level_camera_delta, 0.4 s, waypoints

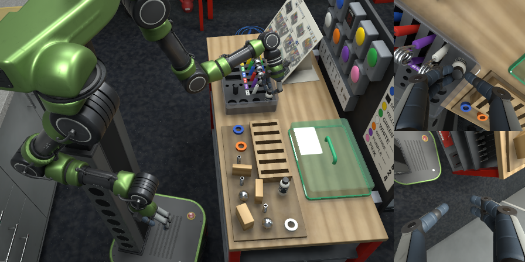R -194 1119 502, 34 94 -9, 91 -35 -24, 40, tips 0 -29 145, 12 28 146, -12 28 146. L 264 1110 1115, -5 100 6, 54 7 -84, 21, tips 0 19 145, 12 -19 147, -12 -20 147. Base. Camera 2077, -4 78 63, 100 6 0

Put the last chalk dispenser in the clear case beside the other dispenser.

R500500500500500500501t500500500i500500500m500500500 L500460414499500499504t500503500i500498500m500499500 B500500500
